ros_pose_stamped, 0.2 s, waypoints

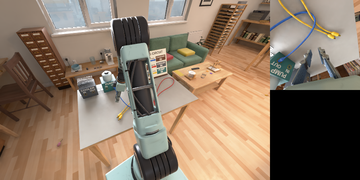R 521 -64 105, 12 25 -96, -91 41 -1, 29. Base. Camera -10 93 703, 62 -38 -69, -52 -85 0
pose: {position: {x: 0.5214, y: -0.0638, z: 0.1047}, orientation: {x: -0.540, y: 0.830, z: 0.071, w: 0.118}}
gripper: {position: 0.0287}
base: {forward: 0.0000, left: 0.0000, turn_left: 0.000}

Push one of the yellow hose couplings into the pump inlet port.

pose: {position: {x: 0.4998, y: -0.0589, z: 0.1027}, orientation: {x: -0.607, y: 0.783, z: 0.085, w: 0.110}}
base: {forward: 0.0002, left: 0.0000, turn_left: 0.000}
